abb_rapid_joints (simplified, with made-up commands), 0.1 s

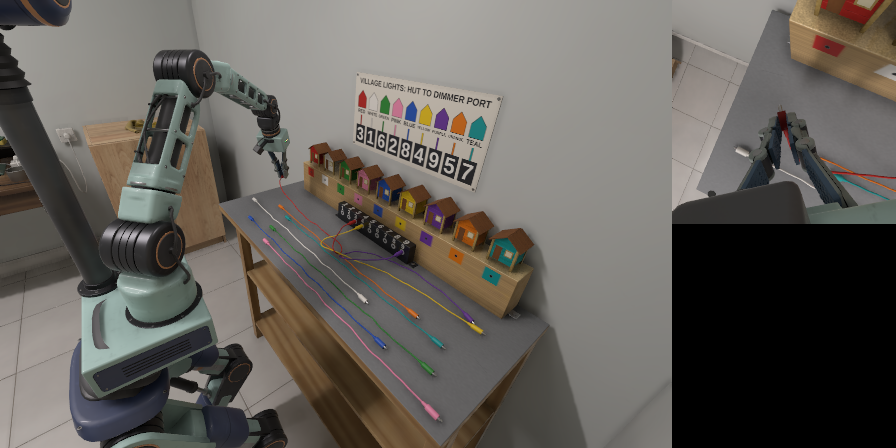R joints -44 35 -4 81 3 44 -2, 526 434 124, 26 21 -94, 66 -75 1, 10. Torso joints 281. Base. Camera 51 -600 598, 49 69 -53, 82 -57 2
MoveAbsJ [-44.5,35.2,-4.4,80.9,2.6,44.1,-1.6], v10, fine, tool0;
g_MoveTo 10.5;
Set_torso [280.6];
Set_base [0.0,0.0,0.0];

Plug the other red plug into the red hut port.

MoveAbsJ [-47.3,36.3,-8.5,78.7,1.7,45.7,8.0], v200, fine, tool0;
g_MoveTo 0.0;
Set_base [0.2,0.0,0.0];
